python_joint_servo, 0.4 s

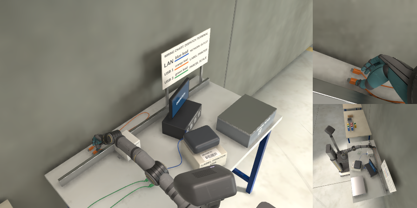R joints -4 62 -11 34 26 35 9, 768 50 53, 24 34 -91, 95 -25 16, 28, tips 12 19 105, 17 59 105, 3 60 105. Torso joints 448. Base. Camera -249 501 1219, 57 -52 -64, -70 -71 -4
arm.servo_j([-0.065, 1.090, -0.197, 0.595, 0.449, 0.603, 0.160])
arm.gripper.move(0.028)
arm.move_thumb(0.012, 0.019, 0.105)
arm.move_index(0.017, 0.059, 0.105)
arm.move_middle(0.003, 0.060, 0.105)
torso.move(0.448)
base.move(0.000, 0.000, 0.000)

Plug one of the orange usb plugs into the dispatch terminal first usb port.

arm.servo_j([-0.063, 1.108, -0.192, 0.592, 0.452, 0.578, 0.154])
arm.move_thumb(0.013, 0.019, 0.105)
